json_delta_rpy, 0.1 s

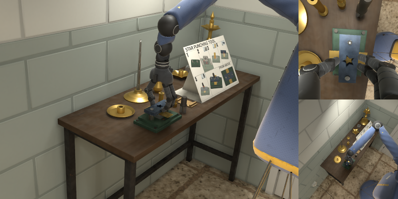R 681 12 83, -1 0 -100, -100 -8 1, 50, tips 0 -36 176, 15 36 178, -15 36 178. Base. Camera -216 1115 741, 60 -69 -41, -74 -67 6

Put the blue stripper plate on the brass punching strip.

{"arm": {"position": {"x": -0.1, "y": -0.1, "z": -1.5}, "grip": 0.23}}
